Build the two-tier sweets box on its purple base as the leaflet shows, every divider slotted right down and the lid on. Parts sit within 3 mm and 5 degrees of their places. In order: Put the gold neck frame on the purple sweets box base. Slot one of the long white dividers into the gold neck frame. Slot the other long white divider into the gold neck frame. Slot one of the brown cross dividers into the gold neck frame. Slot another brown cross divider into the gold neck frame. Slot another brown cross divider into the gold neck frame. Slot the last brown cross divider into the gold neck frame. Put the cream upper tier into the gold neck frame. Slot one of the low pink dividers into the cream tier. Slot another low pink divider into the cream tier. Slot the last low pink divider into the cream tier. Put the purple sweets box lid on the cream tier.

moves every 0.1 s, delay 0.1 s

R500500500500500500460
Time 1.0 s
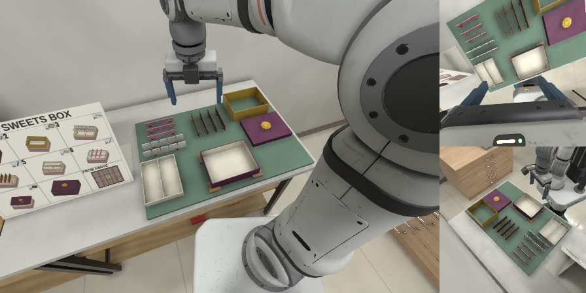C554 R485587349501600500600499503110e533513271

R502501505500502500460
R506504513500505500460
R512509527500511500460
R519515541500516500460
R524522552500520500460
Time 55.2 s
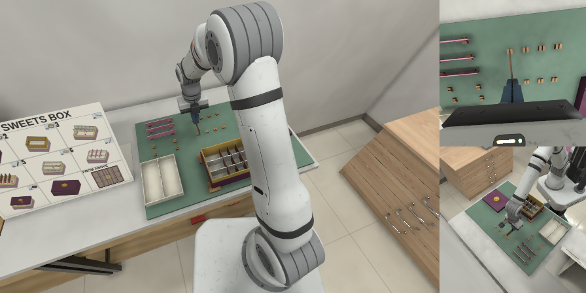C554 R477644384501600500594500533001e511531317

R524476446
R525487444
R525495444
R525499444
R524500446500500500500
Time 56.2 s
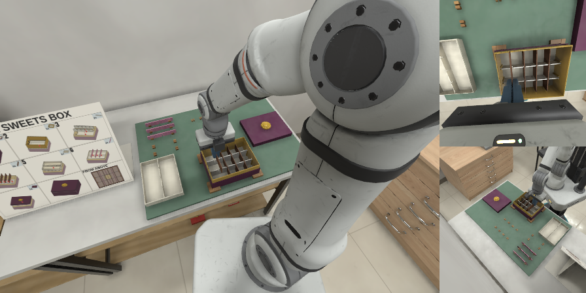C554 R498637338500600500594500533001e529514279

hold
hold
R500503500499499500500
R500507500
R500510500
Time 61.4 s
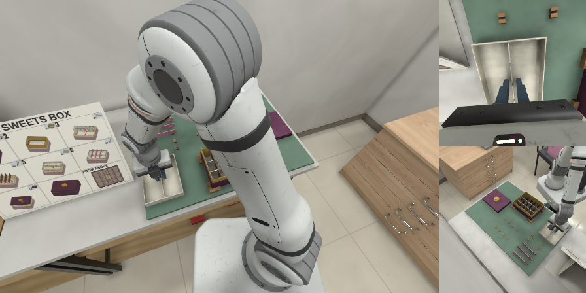C554 R447658327500600500594500533015e495527294

hold
hold
R500499500500500500485
hold
R500500500
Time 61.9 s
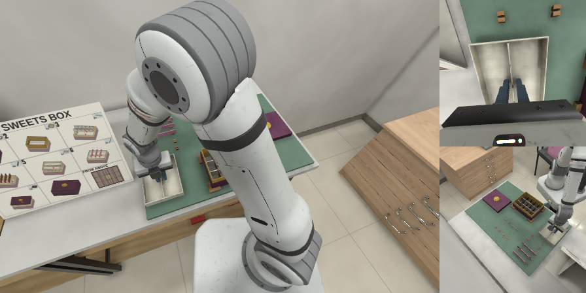C554 R447659327500600500594500533007e494527294

hold
hold
hold
R500495500
R501489500500501500500
R507478501500505500500
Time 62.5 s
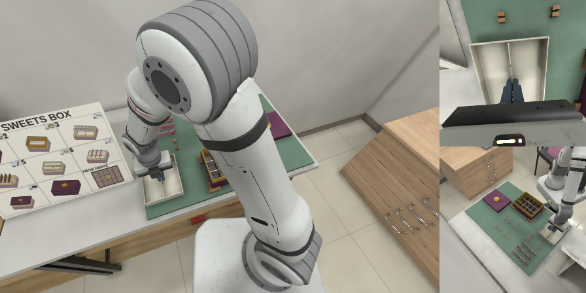C554 R447657327500600500595500532001e496526294

R516470503500511500500
R528464507500519500500
R537463509500526500500
R542468511500530500500
R545475511500532500500
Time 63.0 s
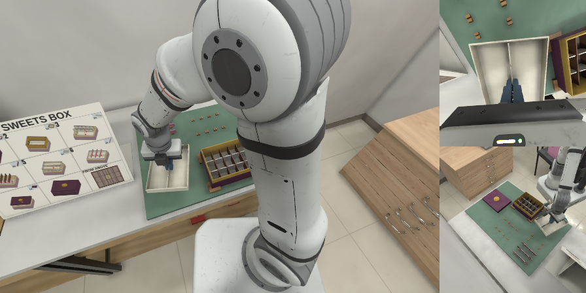C554 R462639331499600500600501496001e514518286

R545486511500532500500
R545496511500532499500
R545502511499532499500
R545504512500532499500
R546505512500532499500
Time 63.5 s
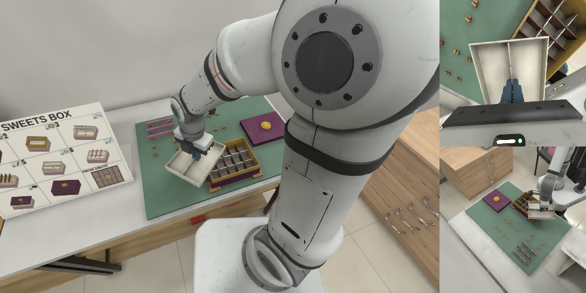C554 R486637337499600500580500441001e525515281

R545505511500532500500
R544505511500531500500
R541504510501529499500
R531503508500522499500
R520501505500514499500
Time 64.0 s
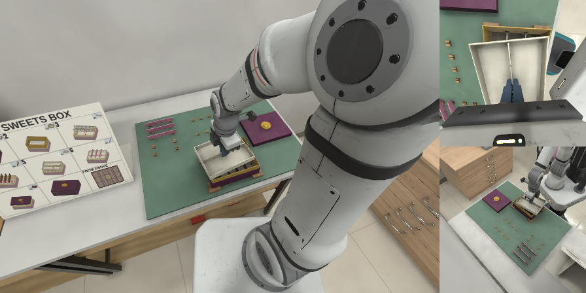C554 R507639342499600500540500408001e531514280

R510501503500507499500
hold
R500500500
hold
hold
R500503499
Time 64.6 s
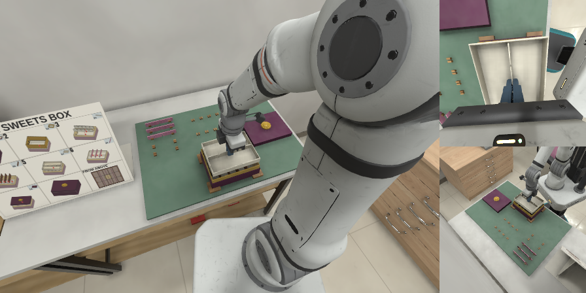C554 R509639342500600500534500406001e531514280

R500507499500501500500
R500509500
R500509500
R500510500
R500511500
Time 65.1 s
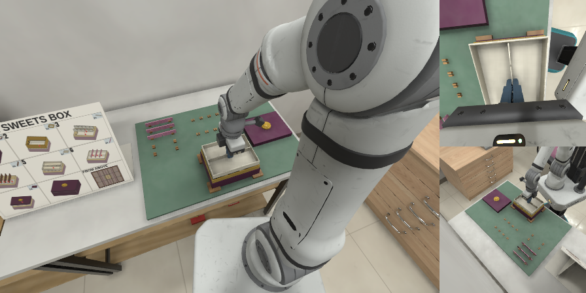C554 R509644342500600500533500406001e530515284

R500512500
R500512500
R500509500
R500507500
hold
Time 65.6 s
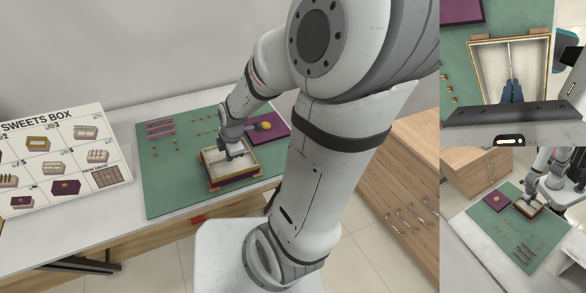C554 R509649342500600500533500406001e528516289

R500502499500500500500
hold
hold
R500502500500500500513
hold
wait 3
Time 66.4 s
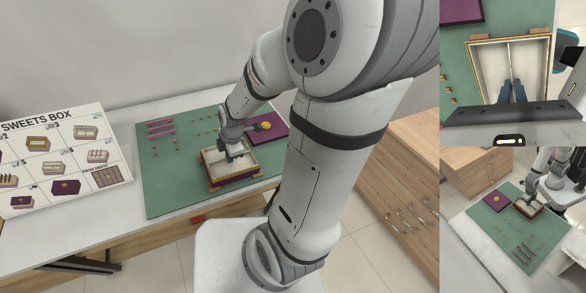C554 R509650342500600500533500406014e528516289

hold
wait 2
R500491500
R499482500
R491476504
R481476510
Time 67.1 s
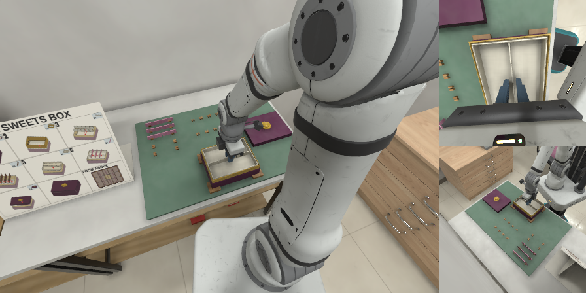C554 R509645342500600500533500406014e529515285

R469485519
R460495524
R454502527
R452504528
R452506527
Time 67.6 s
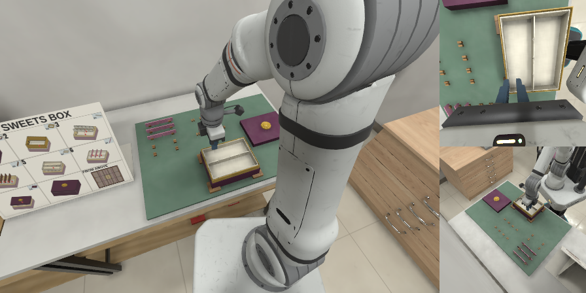C554 R490640354501600500533500406014e520519295

R452509528
R452511528
R452512528
R452512528
R452512528
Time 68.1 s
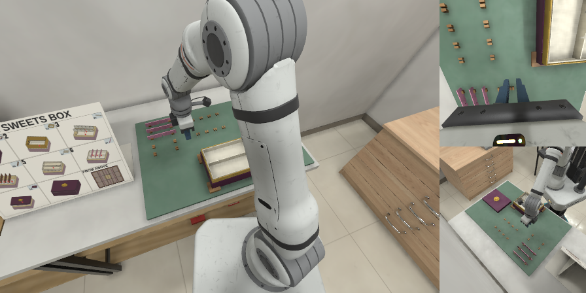C554 R467644367501600500533499406014e507527308

R454510527
R458509525
R468506519
R480504512
R491501505
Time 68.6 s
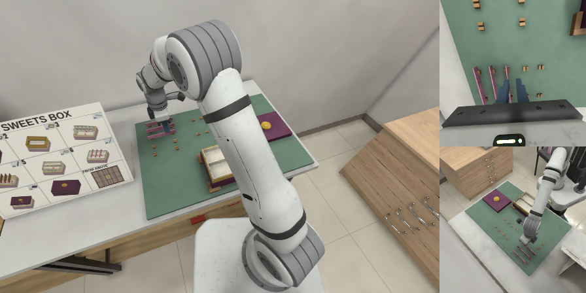C554 R443650381501600500533500406014e492542320

R497500502500500501500
hold
hold
R500504500
R500510500
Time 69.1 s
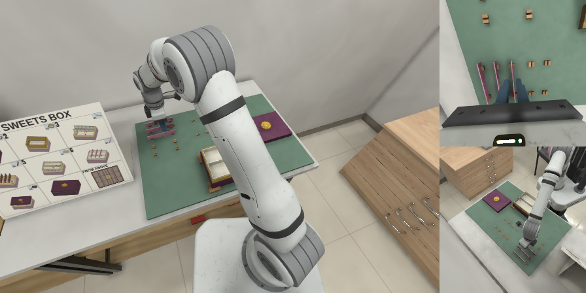C554 R442650382500600500533500406014e491543321

R500514500
R500516499
R500515499
R500512500
R500507500
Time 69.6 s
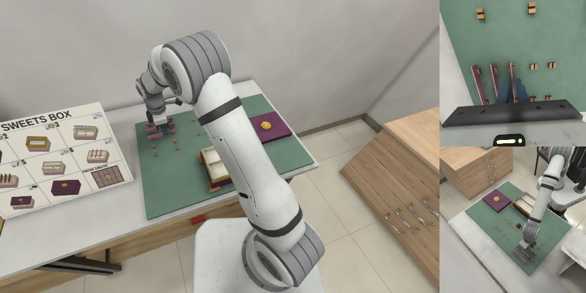C554 R442657382500600500533500406014e490546323

R500504500
hold
hold
R501500500500500500485
hold
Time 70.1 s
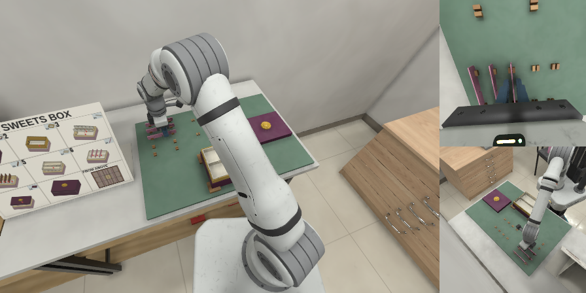C554 R442659382500600500533500406014e489546323

hold
hold
hold
hold
hold
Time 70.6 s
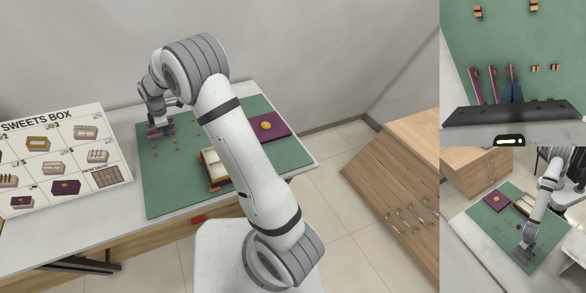C554 R442659382500600500533500406001e489546323

hold
R500491499
R501480499500499500500
R509466496500494501500
R520457491500488500500
R535461485500480500500
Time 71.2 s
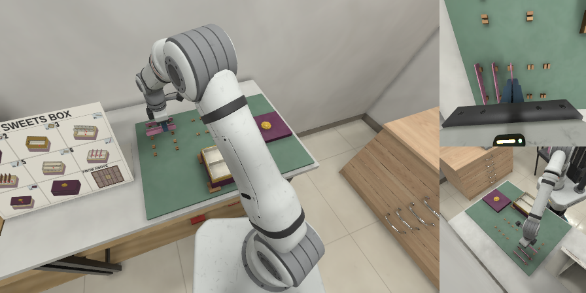C554 R445649381500600500539500408001e492542320

R546473481500473500500
R552487479500470500500
R554496478500469499500
R554501477500468499500
R554501478500467499500
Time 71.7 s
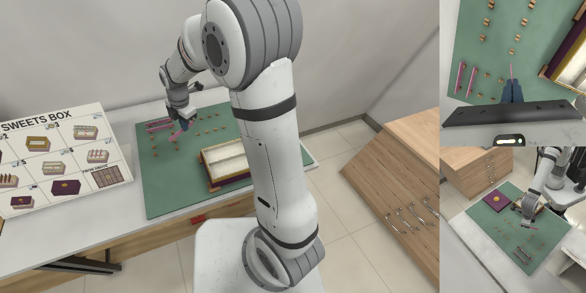C554 R472639369499600500582501443001e512525306

R554500478500468499500
R554500477500468499500
R554501477500468499500
R554501478500468499500
R553500479500469499500
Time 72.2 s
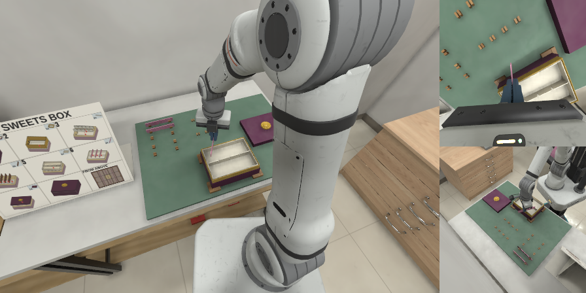C554 R498640358499600500600501493001e523519296

R549500480500471499500
R537500485500478499500
R523500491500486499500
R511500496500493499500
hold
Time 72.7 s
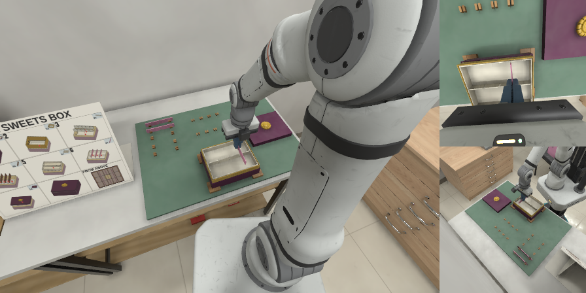C554 R517640350500600500594501534001e532515286

hold
hold
R500503500
R500507500499501500500
R500509500
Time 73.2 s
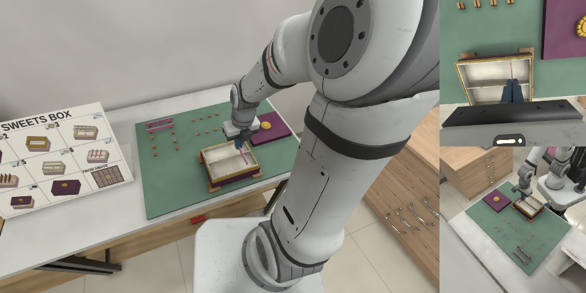C554 R518641350500600499594500533001e532515287

R500509501
R501509500
R500510500
R500510500
R500509499
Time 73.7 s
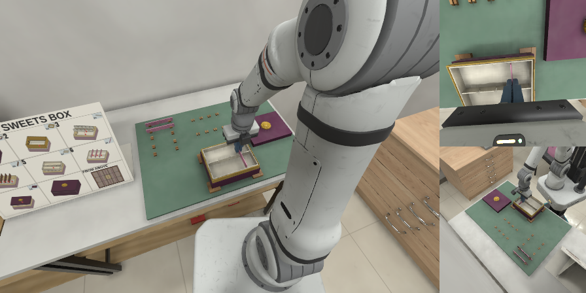C554 R518646350500600499594500533001e531517291

R500508499
R500506500
R500503500
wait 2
R500501500500500500514
hold
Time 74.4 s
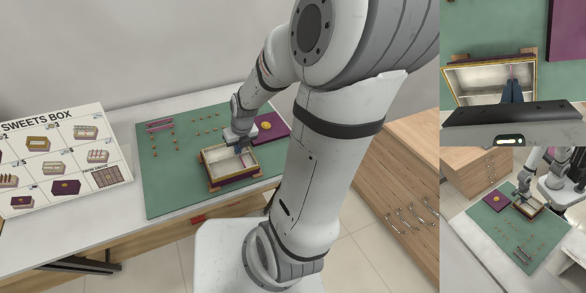C554 R518649350500600499594500533001e530517294

hold
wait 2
R500500500
hold
hold
R500491500
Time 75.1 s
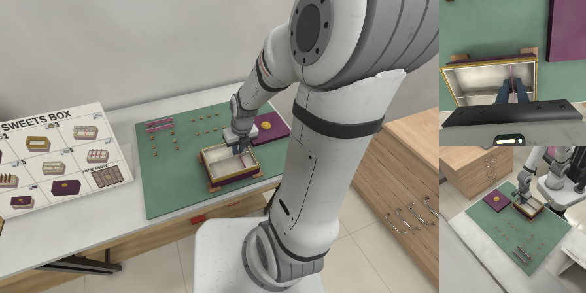C554 R518649350500600499594500533015e530517294

R498482501
R490477505500505500500
R479478510500512500500
R464486519500520500500
R452495525500527500500
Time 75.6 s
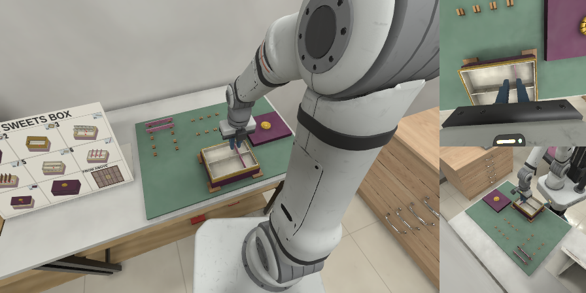C554 R511640353500600499598500521015e529516290

R446502528500531500500
R444505529500532501500
R443507529500532501500
R443509530500532501500
R443511530500532501500
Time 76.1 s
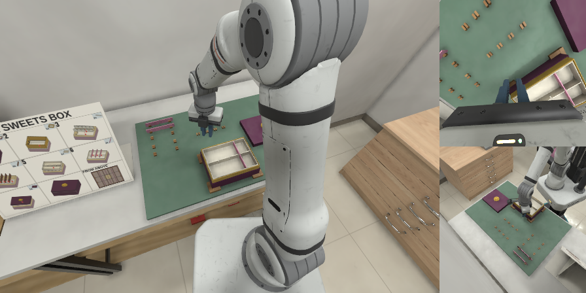C554 R483641368501600499594499466015e514525306

R444512529501532501500
R444512529501532501500
R444512530500532501500
R445511529500531501500
R449510527500529501500
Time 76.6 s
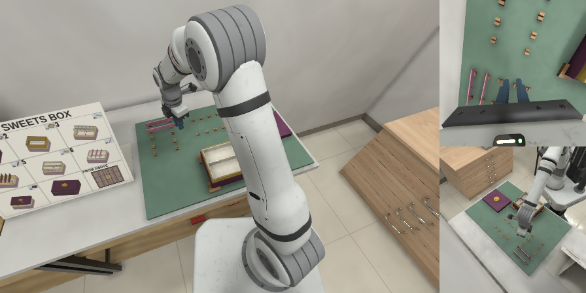C554 R453647384500600499559499419015e496540321

R462507520501522501500
R476504513501514501500
R489501506501507501500
hold
hold
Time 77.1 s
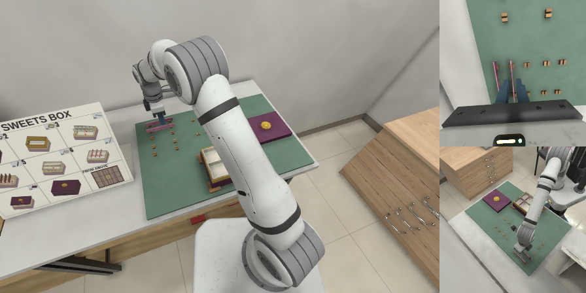C554 R439650391500600500533500406015e489548326

hold
R500505500
R500510500
R500514500499500500500
R500516500
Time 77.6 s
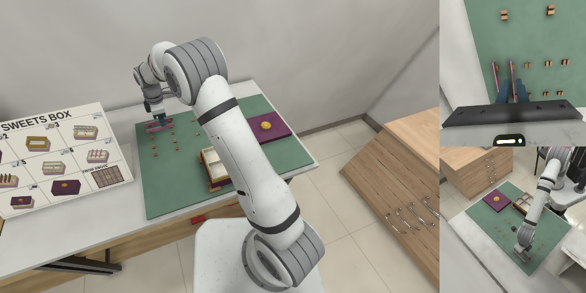C554 R438653391500600500533500406015e489549326

R500515500
R500512500
R500507500
R500503500
R500501500
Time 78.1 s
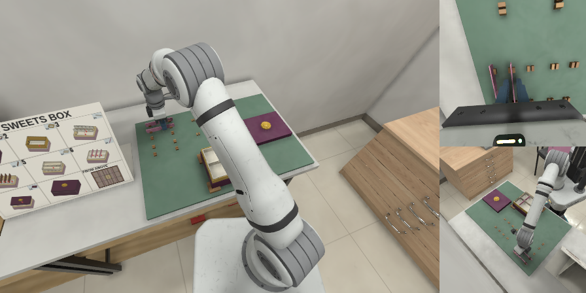C554 R438659391500600500533500406015e488552328

R500500500500500500485
hold
hold
hold
hold
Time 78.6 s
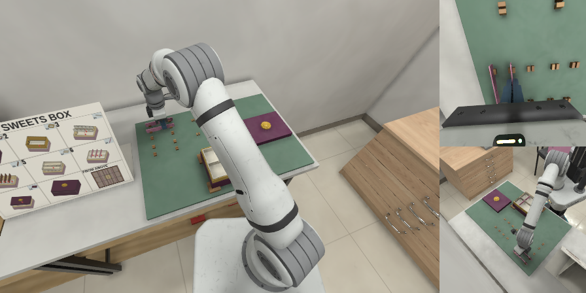C554 R438659391500600500533500406001e487552328

hold
R500491499
R502481498500499500500
R509466494501494500500
R518458488500488500500
R531461480500480500500
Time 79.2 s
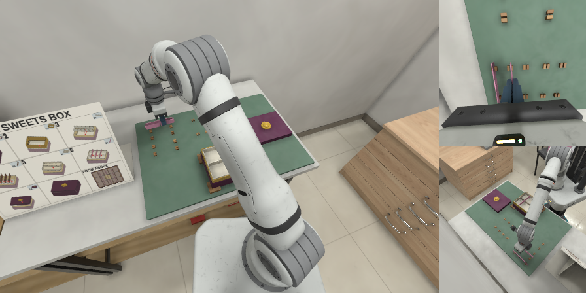C554 R442646389499600500541500409001e492544323

R542473473500474499500
R548486470500470499500
R549496469500468500500
R550501468500468500500
R550501468500468499500
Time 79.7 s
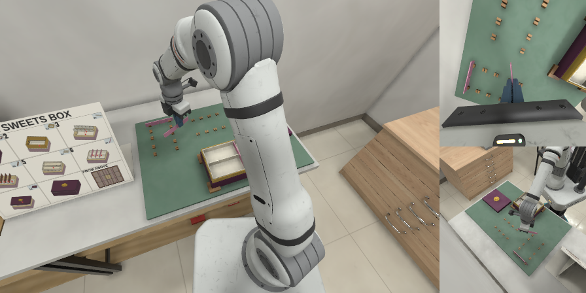C554 R466639373499600500582501443001e508527309

R550500468500468499500
R549500469500468499500
R550500469500468499500
R550501468500468499500
R548501469500469499500
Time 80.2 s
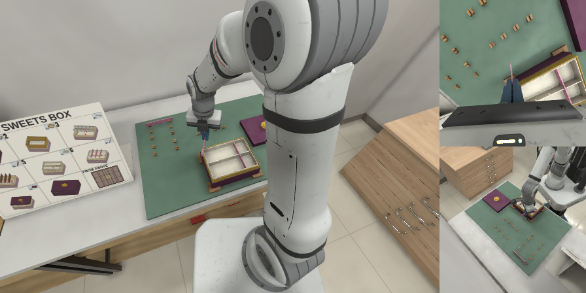C554 R490640358499600500600501493001e520520297

R544500472500471499500
R533500479500478499500
R522500487500486499500
R511500494499493499500
hold
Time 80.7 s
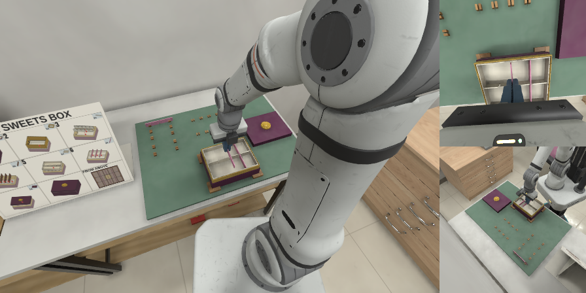C554 R508640346499600500594501534001e530515284

hold
hold
R500503500
R500506500499501499500
R500508500
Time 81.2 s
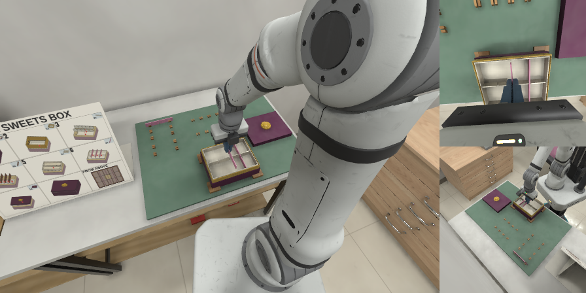C554 R508641346500600499594500533001e529515286

R500509500
R500510500
R500510500
R500510500
R500509500
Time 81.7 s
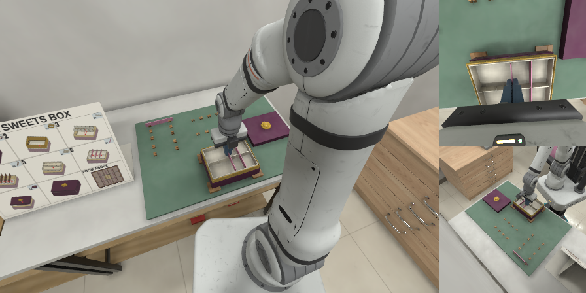C554 R508646346501600499594500533001e528517290

R501508500
R500506500
R500503500
hold
hold
R500502500500500500514
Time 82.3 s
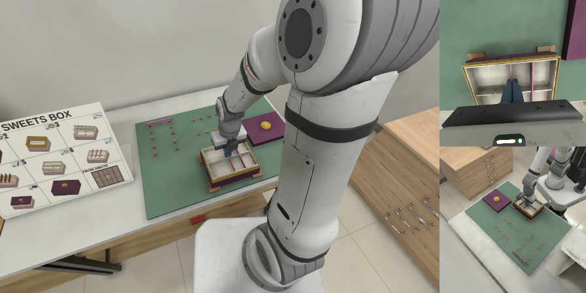C554 R508648346501600498594500533001e527517292

hold
hold
hold
hold
hold
hold
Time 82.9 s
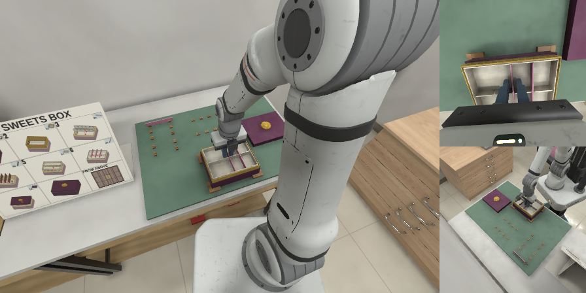C554 R508649346501600498594500533015e527517293

hold
R500491500
R499482501
R492477505500504500500
R483478511500510500500
R471486521500518500500
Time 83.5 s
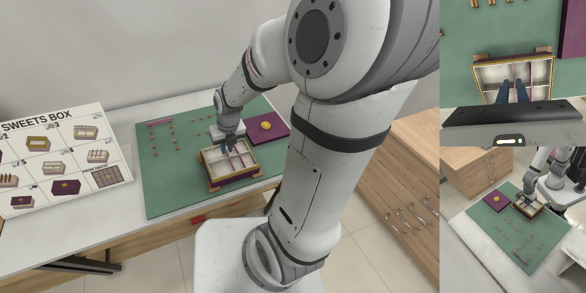C554 R505641349501600499596500526015e528516288

R462495528500524500500
R456501533500527501500
R455502534500527501500
R455503533500527501500
R455506533501528500500
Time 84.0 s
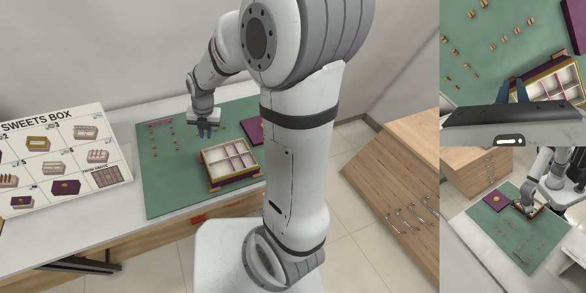C554 R482640365500600498598499479015e516522303

R455508534501528500500
R455510533500528501500
R455511533500528501500
R455511534501528501500
R455510534501527500500
